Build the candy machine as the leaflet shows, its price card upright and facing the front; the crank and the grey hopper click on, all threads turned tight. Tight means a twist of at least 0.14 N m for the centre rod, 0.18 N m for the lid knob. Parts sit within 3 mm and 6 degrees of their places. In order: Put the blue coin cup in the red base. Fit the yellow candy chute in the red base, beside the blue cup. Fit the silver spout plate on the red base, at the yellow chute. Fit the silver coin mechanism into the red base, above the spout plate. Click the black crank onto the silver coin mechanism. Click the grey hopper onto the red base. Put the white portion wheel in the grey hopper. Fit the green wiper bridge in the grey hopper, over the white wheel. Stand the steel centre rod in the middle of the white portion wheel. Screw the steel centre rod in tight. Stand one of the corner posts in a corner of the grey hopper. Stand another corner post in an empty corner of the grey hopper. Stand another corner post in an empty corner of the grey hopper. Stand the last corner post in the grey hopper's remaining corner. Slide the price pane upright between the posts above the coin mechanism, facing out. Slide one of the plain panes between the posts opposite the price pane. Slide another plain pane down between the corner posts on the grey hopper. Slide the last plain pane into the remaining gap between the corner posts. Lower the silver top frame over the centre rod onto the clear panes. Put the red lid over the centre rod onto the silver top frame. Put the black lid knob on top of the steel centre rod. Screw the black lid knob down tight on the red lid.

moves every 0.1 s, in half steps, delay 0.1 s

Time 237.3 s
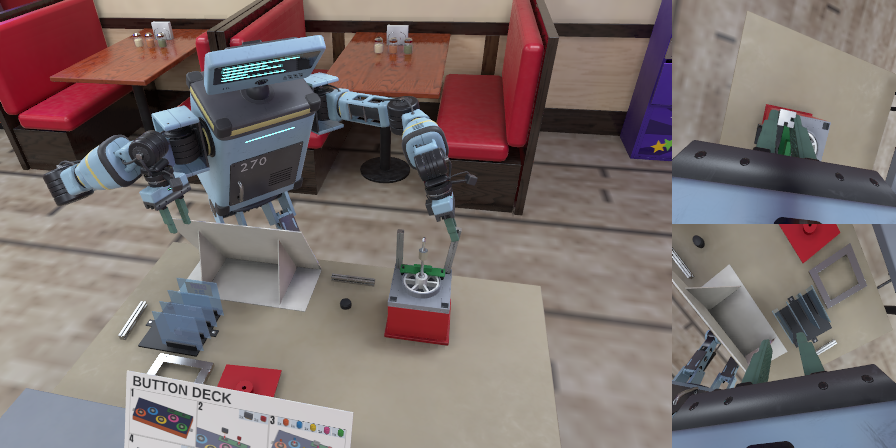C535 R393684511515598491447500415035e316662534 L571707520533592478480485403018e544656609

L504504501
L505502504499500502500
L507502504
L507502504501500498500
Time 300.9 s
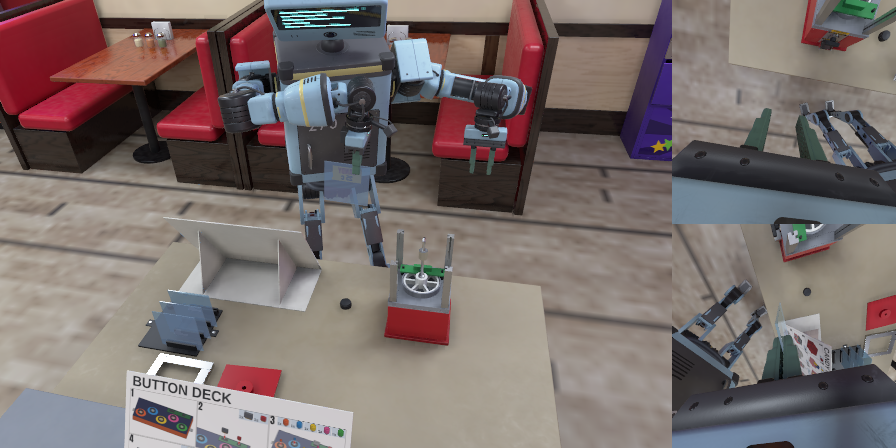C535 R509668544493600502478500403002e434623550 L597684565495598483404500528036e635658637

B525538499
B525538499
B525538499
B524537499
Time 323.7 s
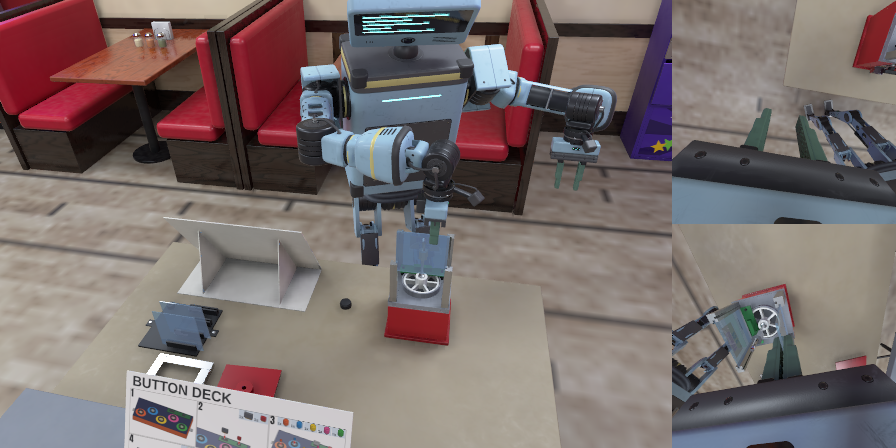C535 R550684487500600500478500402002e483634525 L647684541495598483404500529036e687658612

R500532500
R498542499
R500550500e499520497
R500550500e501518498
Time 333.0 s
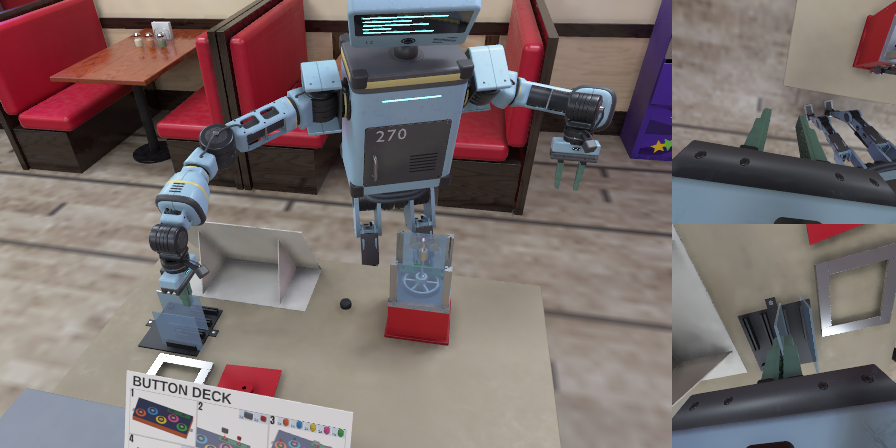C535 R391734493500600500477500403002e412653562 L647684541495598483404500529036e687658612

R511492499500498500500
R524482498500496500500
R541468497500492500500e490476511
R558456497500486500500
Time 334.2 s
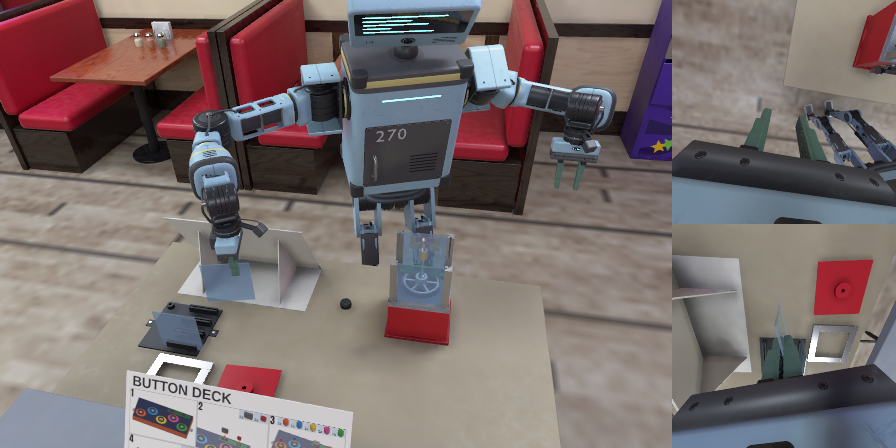C535 R430705490499600499506499400002e409644566 L647684541495598483404500529036e687658612

R599452494500480500500e522484467
R601454494498480499500e528484461
R603462495500480500500e531488458
R604458493498482499500e537484453
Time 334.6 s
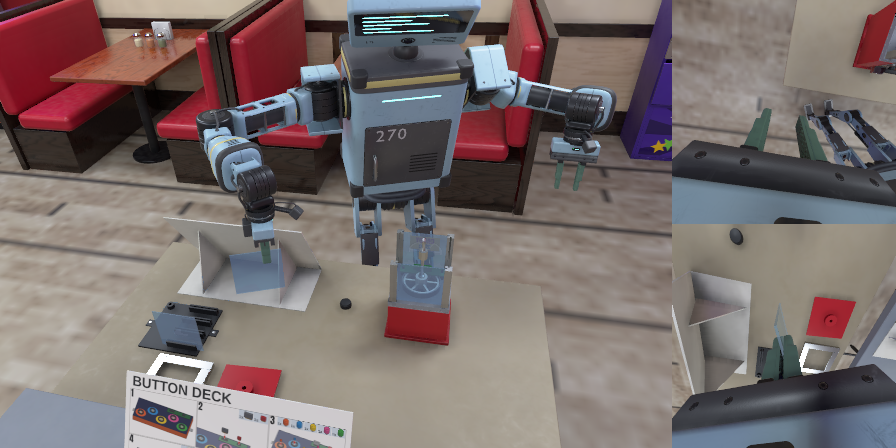C535 R451695489498600498521498402002e414640559 L647684541495599483404500529036e687658612

R605464496500480500500e542484451
R606460494499480502500e549482449
R606460494499480502500e555480449
R606462494500480500500e559480450
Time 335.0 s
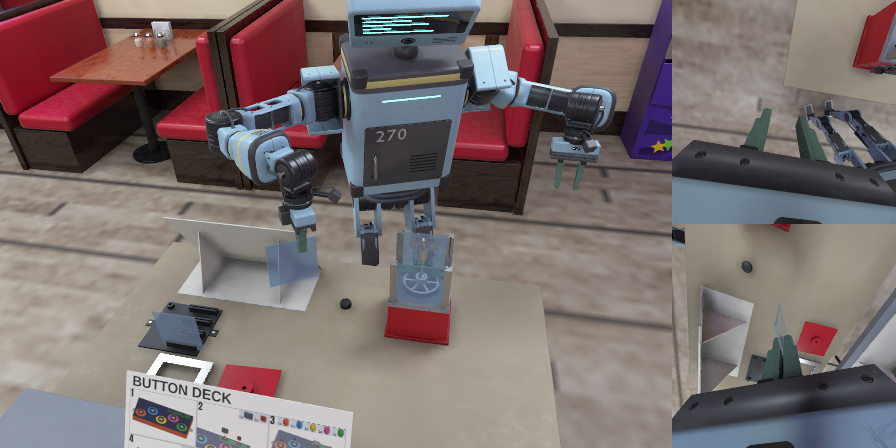C535 R477685487497600497537498407002e426635546 L647684541495598483404500529036e687658612

R604462493500480500500e563478452
R604462493499482502500
R604460493499482502500
R606460494497480501500
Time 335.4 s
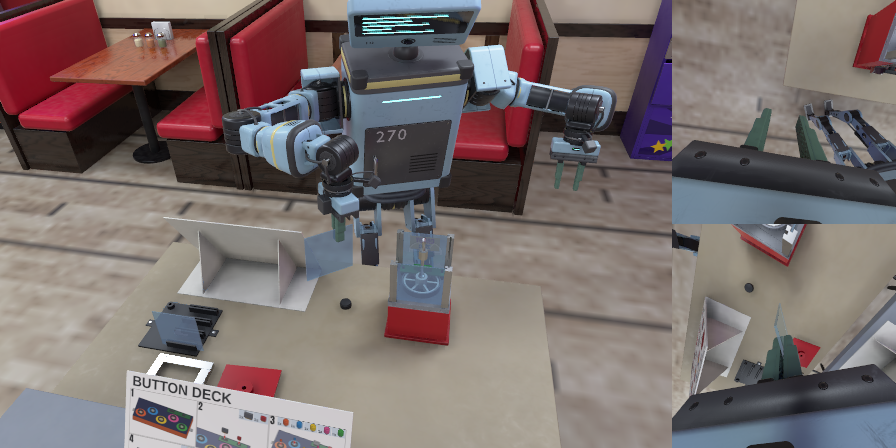C535 R497678486497600496548498413002e436632538 L647684541495599483404500529036e687658612

R603464495497480501500
R605466496499480502500e588476471
R608472494500480500500e593476475
R608480492500480500500e596482480
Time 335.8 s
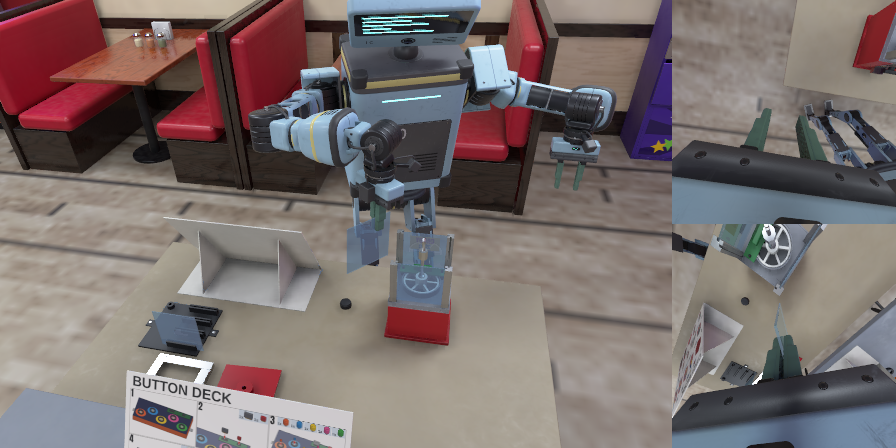C535 R520670485496600495561499421002e455627530 L647684541495598483404500529036e687658612

R608494492499480502500e601492482
R610494493497480501500e605494489
R610498493497482501500e609498497
R609498495497482501500e613498505
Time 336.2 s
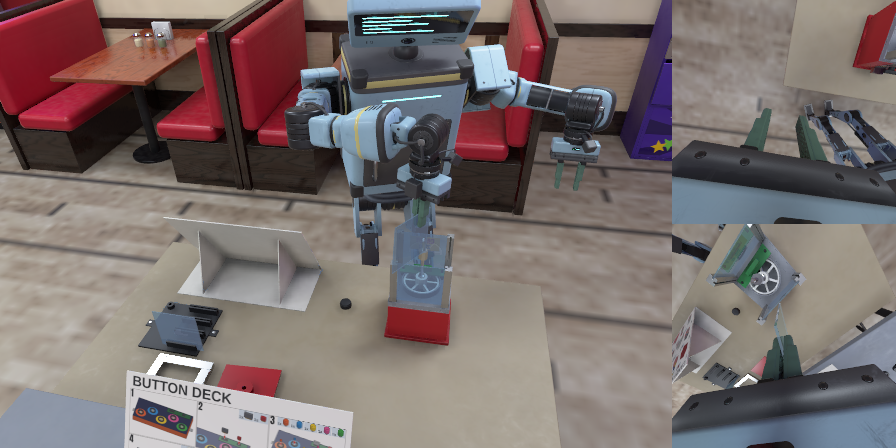C535 R543668483496600494572499431002e477624526 L647684541495598483404500529036e687658612

R599504496499482502500e607502509
R584502495499484502500e593504517
R558500497498490499500e569502513
R537498498498494499500e546498514
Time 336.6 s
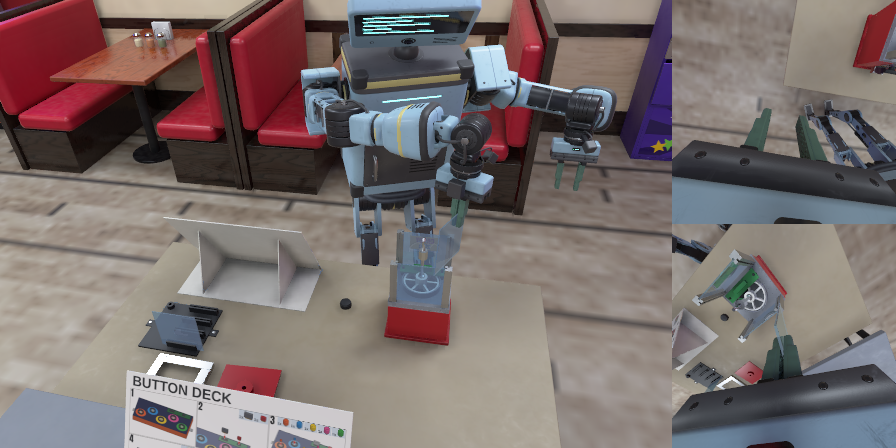C535 R563668483495600494580500440002e500625528 L647684541495599483404500529036e687658612

R516502497
hold
hold
hold
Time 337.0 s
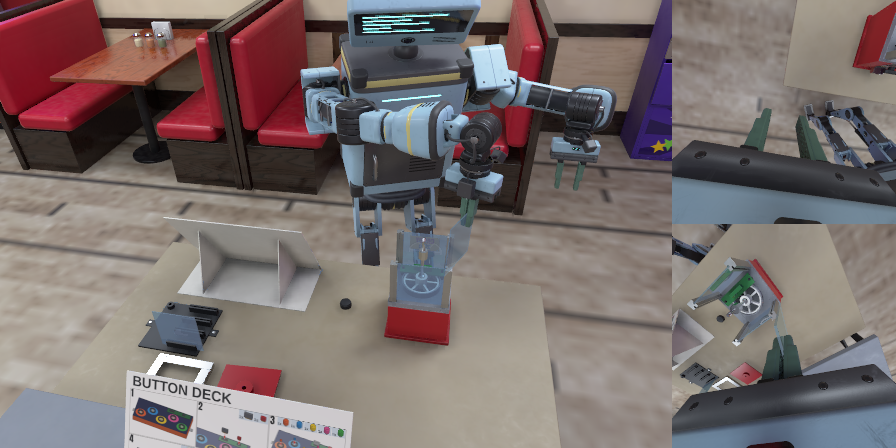C535 R567668482495600493581500441002e506625530 L647684541495598483404500529036e687658612

R500498500 B500499500
B498497503
B496492509
B494487516
B492481522
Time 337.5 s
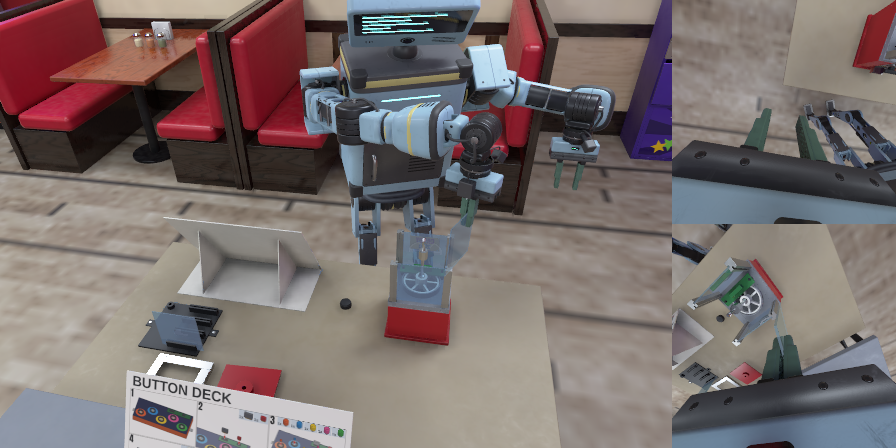C535 R567668483495600493582500442002e506625530 L647684543495599483404500528036e685658614

B489476527
B488472532
B486468536
B485465539
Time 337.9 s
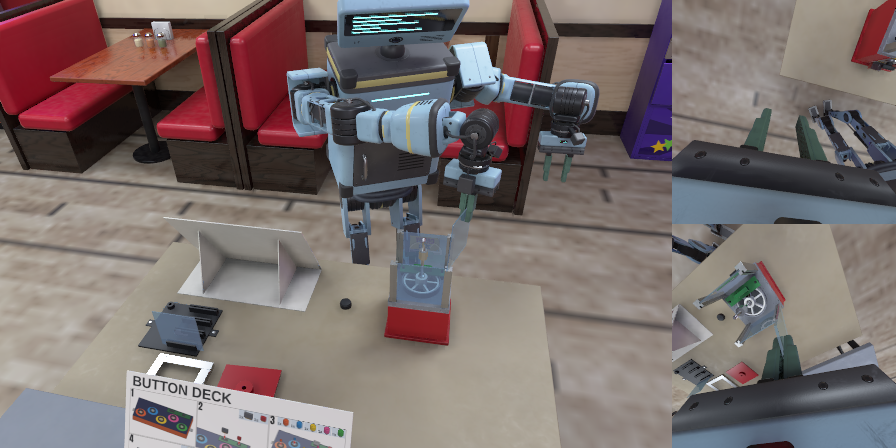C535 R567668488496600493586500449002e503625530 L642684554497598483402500520036e675658628

B485464541
B485463542
B484463542
B484464541
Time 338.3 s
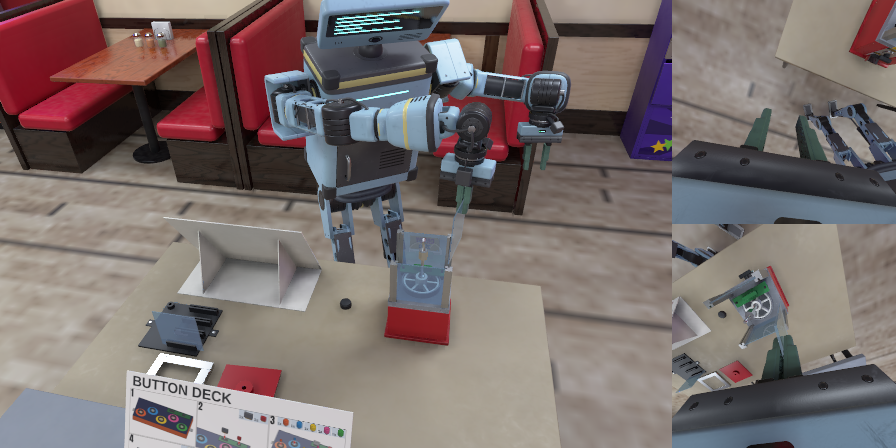C535 R567668496497600492591500460002e498625530 L633684570499598483400500508036e657658648

B485466539
B487468536
B488472532
B490476527
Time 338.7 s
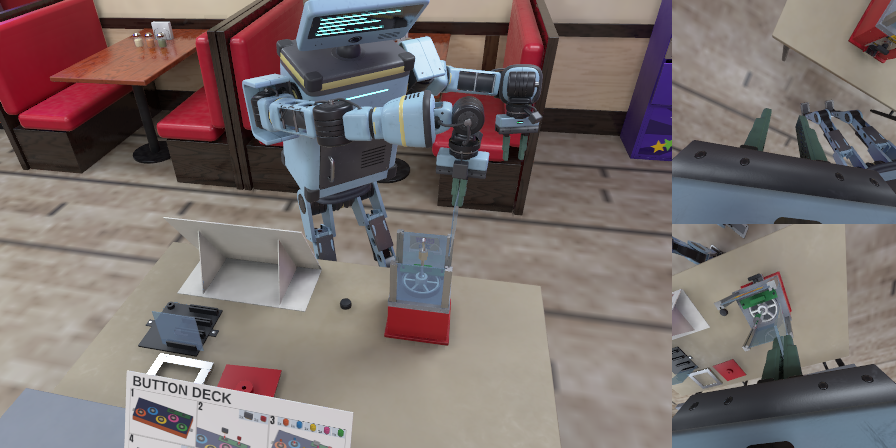C535 R565668504498600492596500472002e492625529 L621684587501598482400500495036e633658668

B491481522
B494486517
B496491510
hold
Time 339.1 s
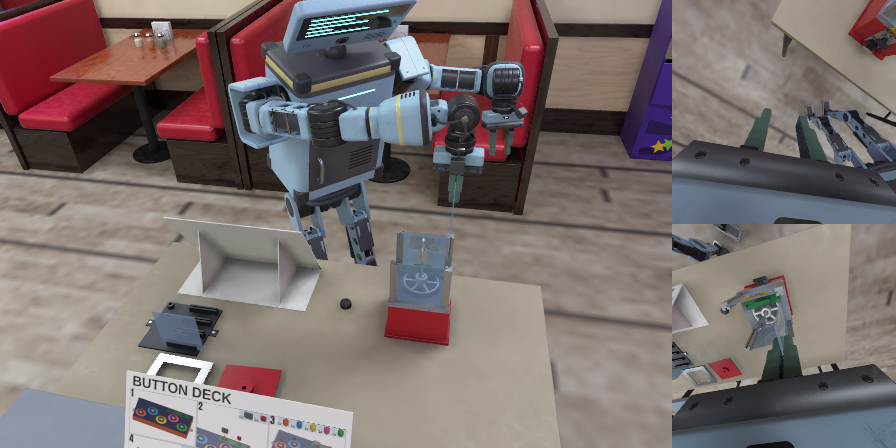C535 R564668508499600492597499477002e491625528 L616684593502598483401500489036e625658674

hold
hold
hold
hold
